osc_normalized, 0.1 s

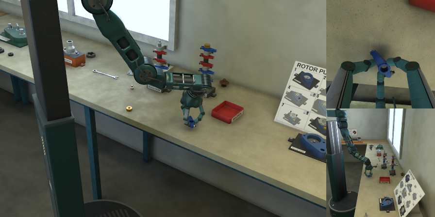R 478 -21 36, 0 0 -100, 13 -99 0, 29, tips 0 -21 150, 22 12 151, -20 11 151. Base. Camera -299 -1302 1037, 38 76 -53, 90 -43 2

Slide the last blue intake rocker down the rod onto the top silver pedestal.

[-0.001, 0.013, 0.119, 0.009, -0.046, 0.042, 0.80, 0.000, 0.000, 0.000, -0.006, 0.006, -0.006, 0.009, 0.010, 0.001, 0.000, 0.000, 0.000]
